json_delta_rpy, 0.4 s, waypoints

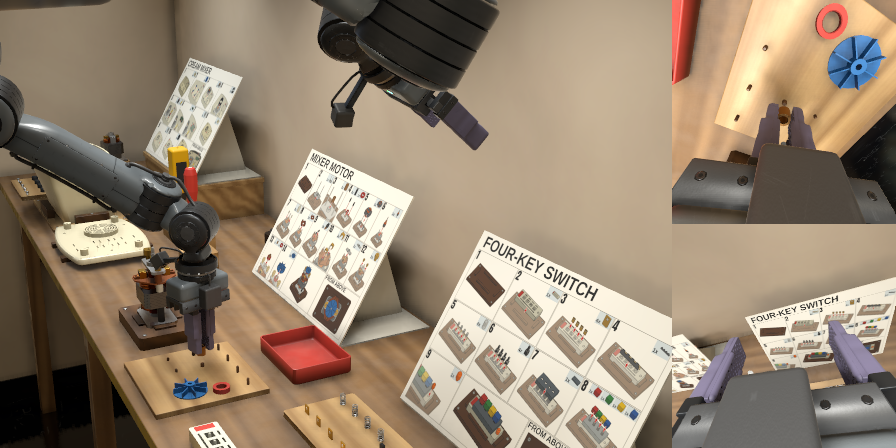R 471 -281 476, 74 -16 -65, -28 -95 -9, 94. L 337 148 53, 0 0 -100, -100 -3 0, 14. Base. Camera -417 -1061 720, 63 72 -31, 75 -66 0

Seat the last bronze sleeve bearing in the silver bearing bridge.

{"right": {"position": {"x": -0.1, "y": -0.1, "z": 0.1}}, "left": {"position": {"x": 12.1, "y": 72.5, "z": 80.4}, "rotation": {"roll": -0.2, "pitch": -0.1, "yaw": 27.2}, "grip": 0.07}}
